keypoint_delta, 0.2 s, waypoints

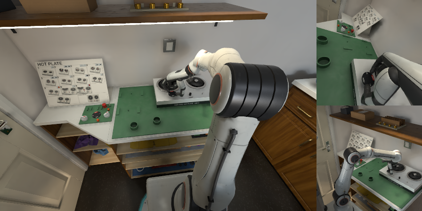R 97 530 623, 0 100 -1, -84 0 55, 28, tips 23 32 155, 23 100 157, 9 64 89, -15 61 80, -32 60 72. Base. Head -7 46. Camera 631, 0 72 70, 100 0 0

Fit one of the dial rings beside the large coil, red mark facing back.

R503505500481500508507499492t501508497i501491497m500500501r500500500l501500501 B500500500
